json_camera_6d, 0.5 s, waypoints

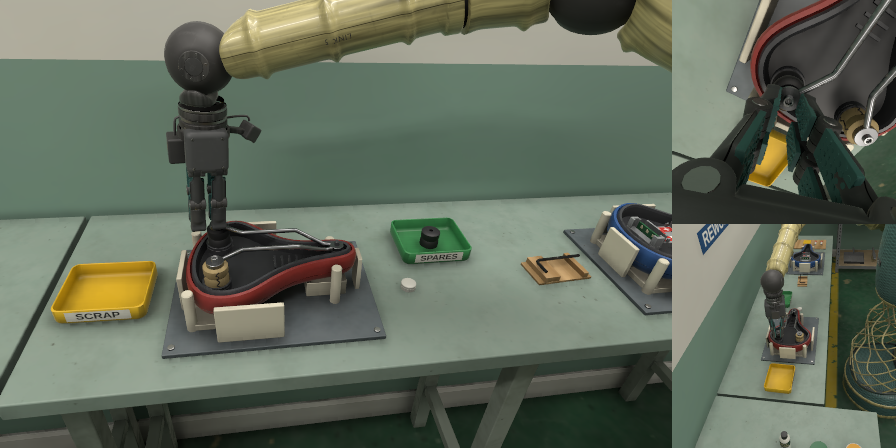R -198 -15 698, -11 84 53, 35 53 -77, 18. Camera 511, 5 -83 -56
{"arm": {"position": [-0.198, -0.015, 0.698], "rotation": [0.928, -0.100, 0.359, 0.355, 0.530, -0.770], "gripper": 0.018}}

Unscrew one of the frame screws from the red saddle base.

{"arm": {"position": [-0.197, -0.013, 0.697], "rotation": [0.868, -0.176, 0.464, 0.485, 0.503, -0.716], "gripper": 0.000}}
